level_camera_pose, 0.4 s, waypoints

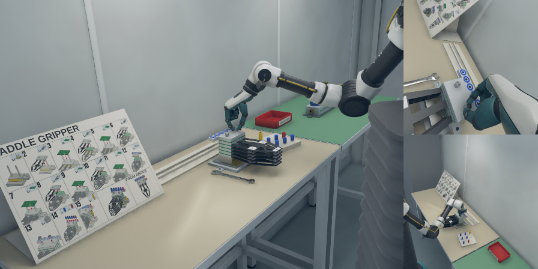R 98 413 1245, 0 100 0, -100 0 6, 1, tips 15 36 123, 16 59 124, 7 45 63, -11 43 56, -22 42 51. Base. Camera 1394, -2 33 94, 100 7 0
R525603561500600500400500506001t500500500i500500500m500500500r500500500l500500500 B500500500

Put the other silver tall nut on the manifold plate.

R524603561500600499443501582001t502508498i501491497m500499500l501500501
